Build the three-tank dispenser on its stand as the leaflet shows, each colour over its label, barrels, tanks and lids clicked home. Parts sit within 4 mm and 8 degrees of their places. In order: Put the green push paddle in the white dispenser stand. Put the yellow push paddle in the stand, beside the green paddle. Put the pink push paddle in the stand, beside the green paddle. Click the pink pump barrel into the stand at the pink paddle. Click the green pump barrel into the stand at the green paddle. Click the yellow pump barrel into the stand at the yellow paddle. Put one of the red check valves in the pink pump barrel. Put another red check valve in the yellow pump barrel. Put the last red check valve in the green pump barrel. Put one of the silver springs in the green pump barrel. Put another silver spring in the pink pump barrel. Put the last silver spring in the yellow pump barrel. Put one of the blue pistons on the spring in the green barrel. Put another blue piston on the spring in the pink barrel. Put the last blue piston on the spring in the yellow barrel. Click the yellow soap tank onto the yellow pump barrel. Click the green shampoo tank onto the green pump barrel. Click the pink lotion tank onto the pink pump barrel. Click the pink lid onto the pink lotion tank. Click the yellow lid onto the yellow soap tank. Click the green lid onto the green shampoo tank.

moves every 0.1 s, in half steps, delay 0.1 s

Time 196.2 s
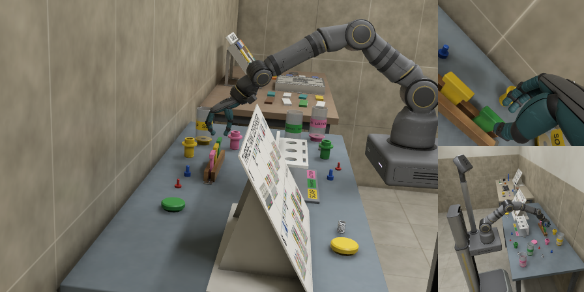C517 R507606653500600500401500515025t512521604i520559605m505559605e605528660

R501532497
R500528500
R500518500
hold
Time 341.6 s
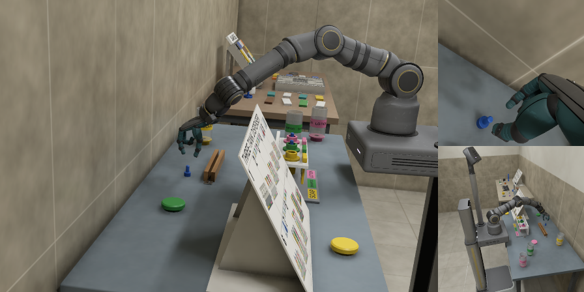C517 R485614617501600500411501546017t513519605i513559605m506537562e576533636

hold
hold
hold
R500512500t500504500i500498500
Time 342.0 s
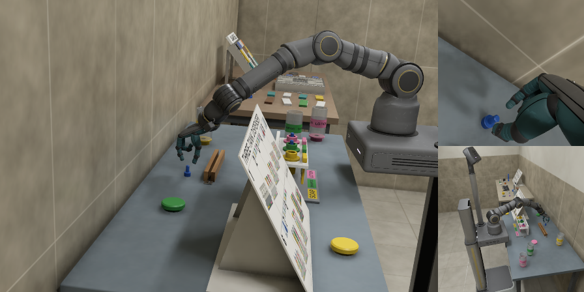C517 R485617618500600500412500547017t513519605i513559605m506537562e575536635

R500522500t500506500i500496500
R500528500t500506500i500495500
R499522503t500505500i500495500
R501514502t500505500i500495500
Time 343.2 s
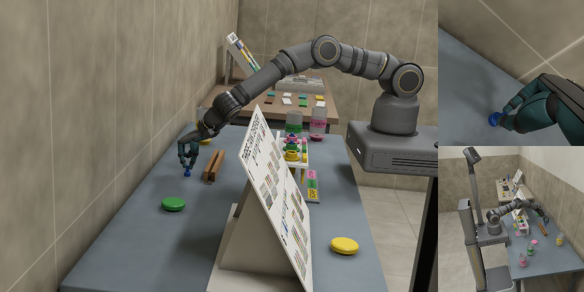C517 R485622617500600500412500547000t513531605i513549606m506537561e574539634

R512444497500496500500m500500497
R536424488500492500500e527420516
R565416479500490500500
R593424469500488500500
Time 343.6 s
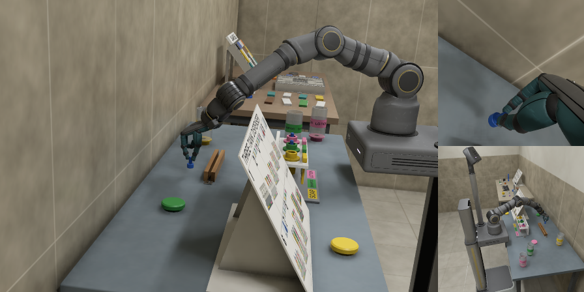C517 R488613616499600500410499544000t513531605i513549606m506537558e576532635

R609434464499486498500
R619444461499484498500m500500499
R621448461499482498500
R622448460499480498500
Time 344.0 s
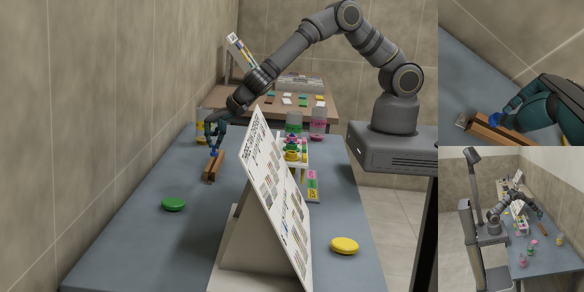C517 R505602610499600500407499537000t513531605i513549606m506537557e586514636

R621448461501480497500
R620448459501482497500
R620450459501482497500
R620452459499482498500
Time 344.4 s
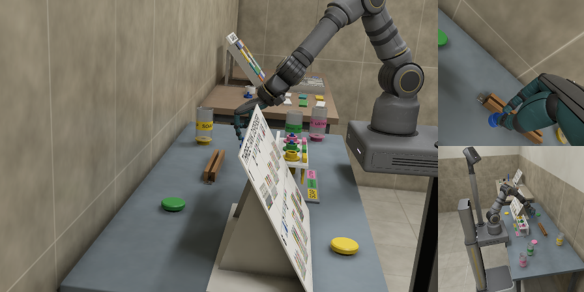C517 R525594603499600500404499526000t513531605i513549606m506537557e601501636

R621454461499484498500
R619466461501486497500
R612480462501488497500
R583508471502490499500
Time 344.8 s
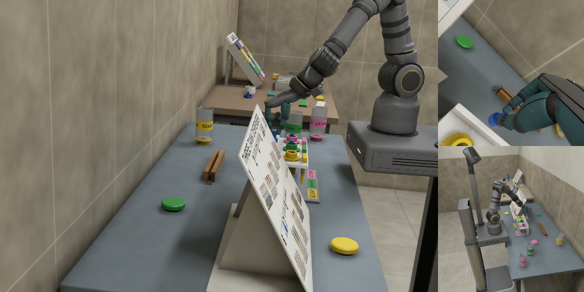C517 R545587596499600500402499517000t513531605i513549606m506537557e616493637

R553528482
R524530491499496498500
hold
hold
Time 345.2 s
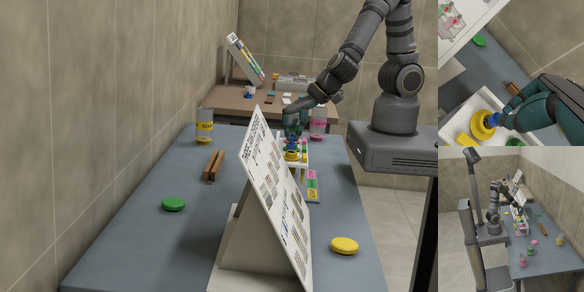C517 R554590593499600500401499514000t513531605i513549606m506537557e621492637

hold
R499500503
hold
hold
hold
R497500503
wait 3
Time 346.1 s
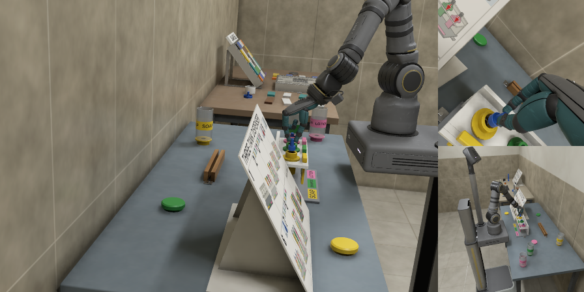C517 R554591593500600500401500513000t513531605i513549606m506537557e620492637

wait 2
R499500498
R499504498
R499508498
R500510500
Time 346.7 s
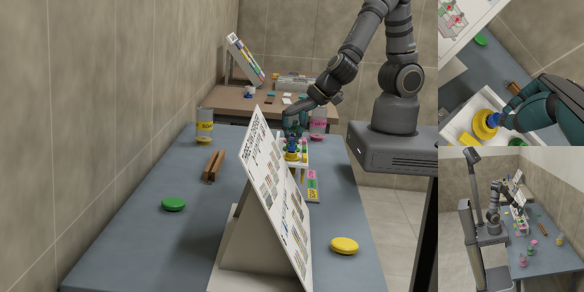C517 R554591593500600500401500513000t513531605i513549606m506537557e620492637

R499512503
R499512503
R499512503
R500512500
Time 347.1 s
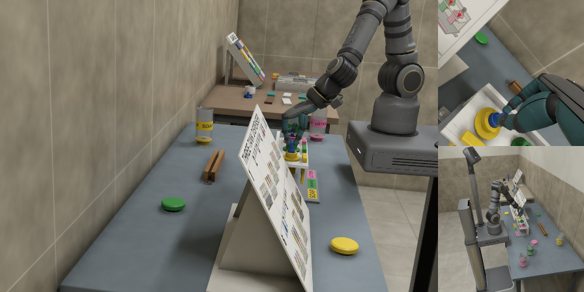C517 R554593593500600500401500513000t513531605i513549606m506537557e619493636

R500514500
R500514500
R499512503
R499510503
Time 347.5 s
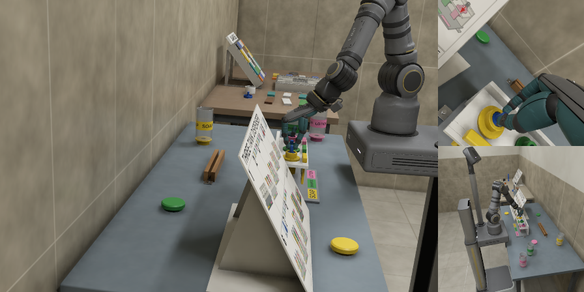C517 R554595593500600500401500513000t513531605i513549606m506537557e617493635

hold
hold
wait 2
R499500503t501504499i501496499
R499502503t501500500i500499500
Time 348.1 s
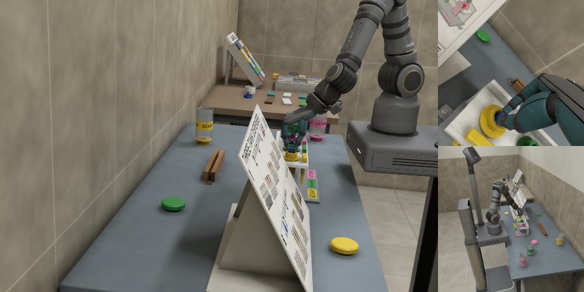C517 R554597593500600500401500513000t513531605i513549606m506537557e616494635

Rt500499500i500501500
Rt500498500i500502500
Rt500498500i500502500
R498496501t500497500i500503500
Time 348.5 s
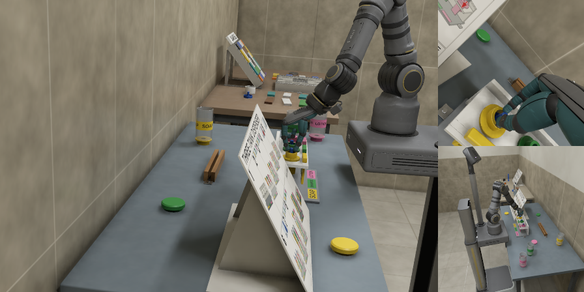C517 R554597593500600500401500513002t513529606i513551606m506537557e616494635

R498478501t500492499i499507499m500500502
R500462500t500492499
R501464502t500494499
Ri500502500m499500502
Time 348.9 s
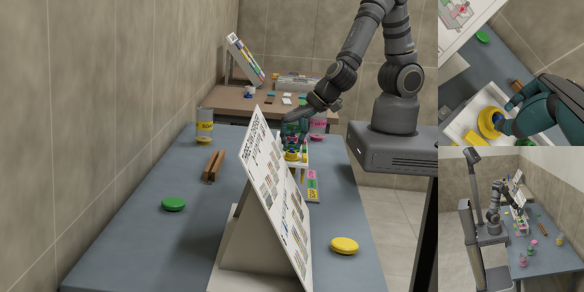C517 R554594593500600500401500514011t513523605i513556605m506537558e618493635

hold
R498496501m500500502
Rm500500502
hold
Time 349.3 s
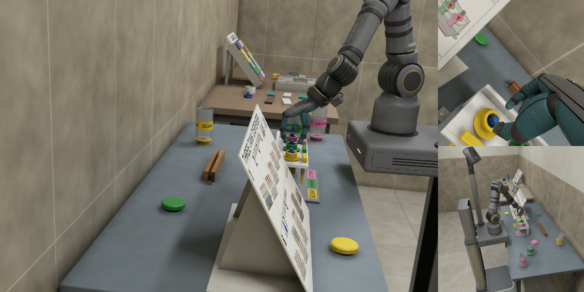C517 R554592593500600500401500513014t513521604i513558605m505537560e619492636

hold
Ri500501500m500500501
Rt500493501i501509501m499500510
Rt500482501i501519501m499508527
Rt500474500i504525500m499533540
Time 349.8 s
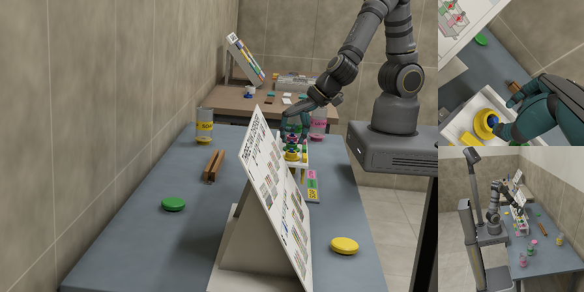C517 R554592593500600500401500513020t513517605i513563606m505536568e620492636

Rt500475498i506521498m500551532
Rm501539516
Ri504505498m501524502
Rm501511500
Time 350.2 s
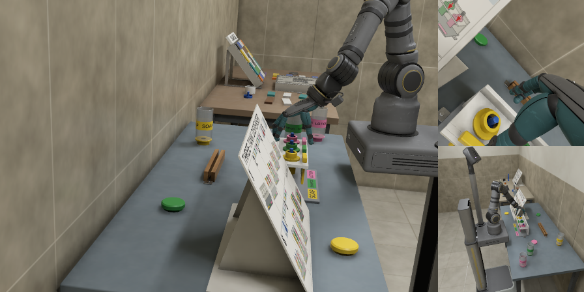C517 R554592593500600500401500513080t513491604i519586605m505582606e620492636

hold
hold
R491480515t500503501i500501500m500498500
R482460532500502500500
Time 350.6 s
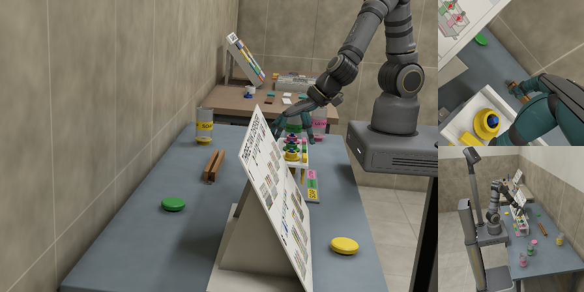C517 R554591593500600500401500513081t512489603i520585605m505590606e620492636

R465454564500506500500t500502501
R449464591500508500500
R437478612500510500500
R431490624500510500500
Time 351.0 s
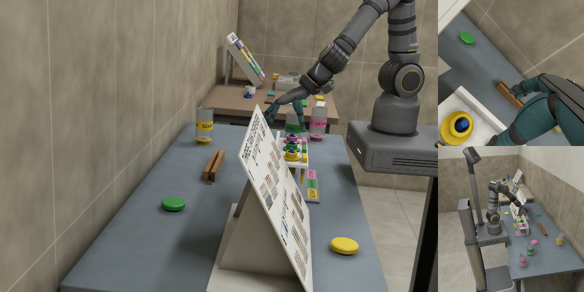C517 R548585603500600500401500516081t513492604i520586605m505587606e624491639

R430496626500510500500
R430498626500512500500
R430500626500512500500
R430500626501512502500
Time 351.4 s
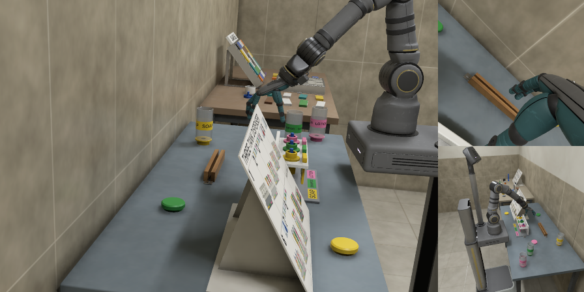C517 R537584624500600499403501522081t513492604i520586605m505587606e623491642

R431500628501512502500
R431500628501514502500
R431500628500514500500
R430500626500514500500e448524546
